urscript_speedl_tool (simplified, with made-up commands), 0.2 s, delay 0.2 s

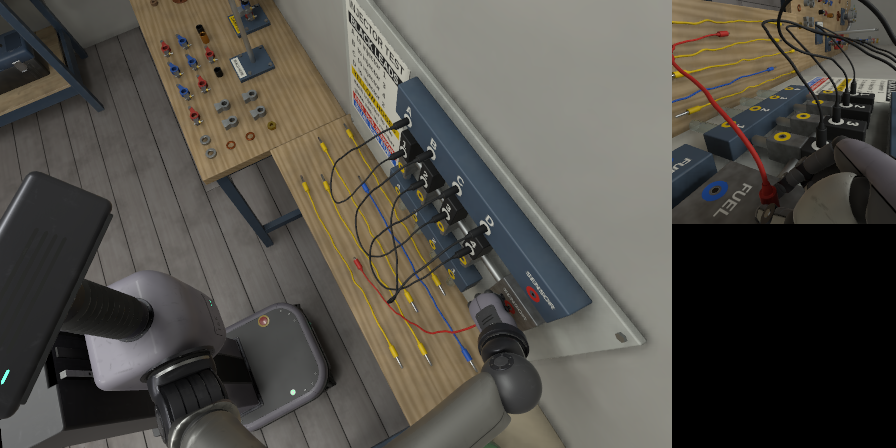R 223 693 113, 59 79 17, -45 14 89, 1, tips 14 30 104, 14 50 105, 6 37 53, -8 36 47. Base. Camera 1819, -8 92 38, 100 8 0

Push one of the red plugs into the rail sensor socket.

speedl(in_tool([-0.005, -0.001, 0.001, -0.54, -0.01, 0.40]), a=5)
rq_move(255)
set_thumb([0.000, 0.000, 0.000])
set_index([0.000, 0.000, 0.000])
set_middle([0.000, 0.000, 0.000])
set_ring([0.000, 0.000, 0.000])
set_base([0.000, 0.000, 0.00])
